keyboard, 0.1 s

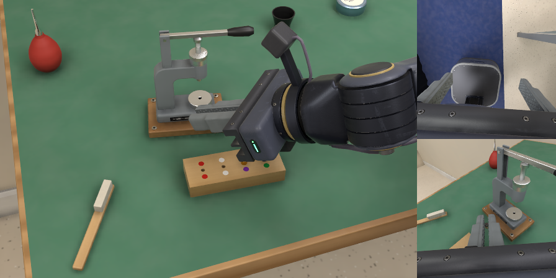R -13 490 485, -77 48 42, 48 0 88, 6. L -44 419 15, 0 100 0, -12 0 99, 110. Camera 555, -1 74 68, 100 2 0

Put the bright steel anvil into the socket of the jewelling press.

R> w4 e4 x6
